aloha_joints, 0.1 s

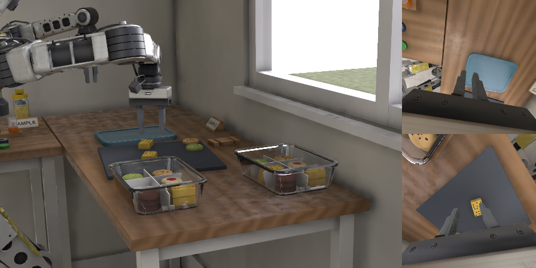R joints 104 47 -109 109 -83 79 9, 423 -196 890, 0 0 -100, -77 64 0, 47. L joints 95 59 -80 106 96 -103 -50, 420 272 982, 0 0 -100, 99 -15 0, 15. Torso joints 351. Base. Camera -290 -1747 1268, 48 85 -22, 87 -49 -3
[1.658, 1.031, -1.393, 1.859, 1.682, -1.800, -0.873, 0.14, 1.821, 0.825, -1.905, 1.897, -1.456, 1.383, 0.156, 0.43, 0.351, 0.000, 0.000, 0.000]

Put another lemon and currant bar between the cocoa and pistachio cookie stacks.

[1.657, 1.031, -1.392, 1.858, 1.683, -1.799, -0.874, 0.14, 1.776, 0.731, -1.891, 1.848, -1.468, 1.351, 0.144, 0.43, 0.351, 0.000, 0.000, 0.000]
